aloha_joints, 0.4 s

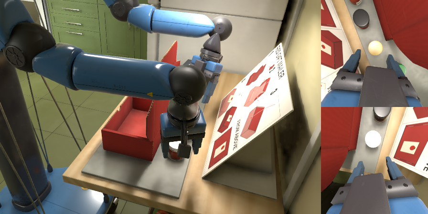R joints -7 30 61 15 -91 -111, 600 -91 96, -4 26 -97, 88 47 9, 66. L joints 5 29 61 19 -101 -120, 570 189 96, -16 -33 -93, -90 44 -1, 78. Torso joints 795. Base. Camera 703 -573 547, -26 79 -56, 94 34 4
[0.091, 0.506, 1.067, 0.330, -1.760, -2.089, 0.83, -0.126, 0.524, 1.065, 0.263, -1.596, -1.941, 0.70, 0.795, 0.000, 0.000, 0.000]

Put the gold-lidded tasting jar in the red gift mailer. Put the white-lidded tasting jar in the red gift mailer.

[0.094, 0.520, 1.036, 0.342, -1.760, -2.086, 0.83, -0.167, 0.584, 0.937, 0.370, -1.621, -1.826, 0.70, 0.795, 0.000, 0.000, 0.000]
